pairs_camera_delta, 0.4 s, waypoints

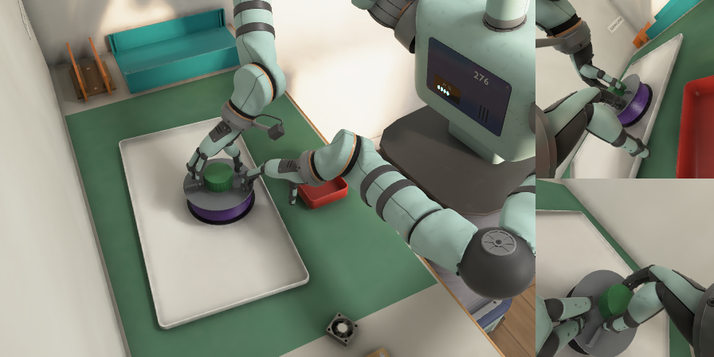R -95 -10 951, 2 68 73, -92 29 -25, 64, tips 13 1 105, 18 77 105, 3 77 105. L 5 27 956, -24 62 75, 93 36 1, 80, tips 13 7 104, 18 -86 105, 3 -86 105. Base. Camera 761, -2 -69 -72

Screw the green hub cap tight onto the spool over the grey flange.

R: position x=+0 y=-1 z=+2 rotation rx=-1.2 ry=-28.8 rz=-30.5 grip=+1 index index_x=+0 index_y=+0 index_z=+0 middle middle_x=+0 middle_y=+0 middle_z=+0 | L: position x=+0 y=+5 z=+5 rotation rx=-0.2 ry=+1.2 rz=-1.1 grip=-15 thumb thumb_x=+0 thumb_y=+0 thumb_z=+0 index index_x=+0 index_y=+0 index_z=+0 middle middle_x=+1 middle_y=+10 middle_z=+2 | base forward=+0 left=+0 turn_left=+0.0
